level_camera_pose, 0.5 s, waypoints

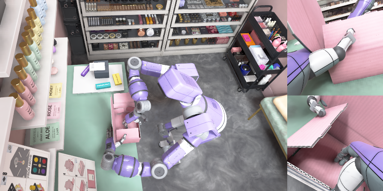R 41 1331 606, 23 97 -1, -96 23 -14, 79, tips 15 0 124, 21 94 125, 3 95 125, -12 95 122. L -61 1352 482, 30 90 32, 30 23 -93, 61, tips 100 -73 53, 25 -144 96, 5 -153 102, -18 -146 97. Base. Camera 2180, 7 84 54, 100 -8 0
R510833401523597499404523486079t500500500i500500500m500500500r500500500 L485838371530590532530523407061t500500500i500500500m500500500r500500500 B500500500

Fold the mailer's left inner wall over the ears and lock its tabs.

R511835402527596499405526486084t499502500i500501500m502512501 L485839371529591529529520406072t503513515i503502502m500500501r500498499 B500501500
